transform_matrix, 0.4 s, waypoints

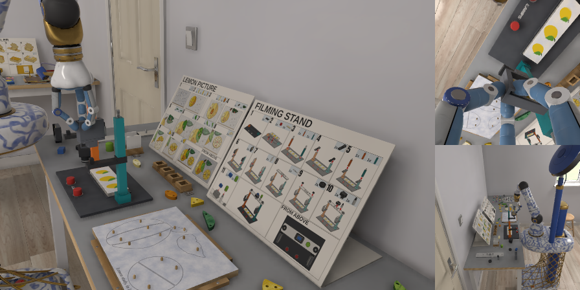R 249 -386 226, 7 0 -100, 99 8 7, 10, tips 0 -11 145, 12 7 146, -12 7 145. Base. Camera 79 -1246 476, 51 79 -33, 85 -53 4
matrix: -0.085 0.994 0.074 0.249 0.996 0.085 0.001 -0.386 -0.005 0.074 -0.997 0.226; gripper: 0.010; thumb: 0.000 -0.011 0.145; index: 0.012 0.007 0.146; middle: -0.012 0.007 0.145
base: 0.000 0.000 0.000

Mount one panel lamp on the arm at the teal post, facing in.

matrix: -0.022 0.997 0.073 0.242 1.000 0.023 -0.013 -0.407 -0.015 0.073 -0.997 0.216; gripper: 0.000; thumb: 0.000 0.005 0.136; index: -0.010 -0.006 0.131; middle: 0.009 -0.004 0.131
